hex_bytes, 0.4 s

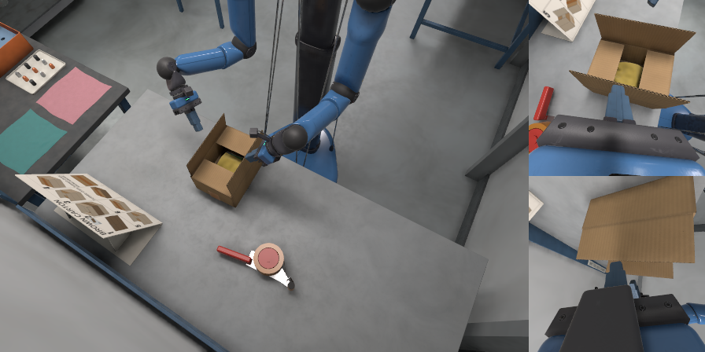R -290 1003 678, 36 70 -62, 65 29 70, 0. L -96 1003 549, -65 75 13, 35 15 92, 0. Base. Camera 1239, -4 90 43, 100 5 0

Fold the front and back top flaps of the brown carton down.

8627EA7E37F87A3824FFF79D8327D98028597F5FEC800800800
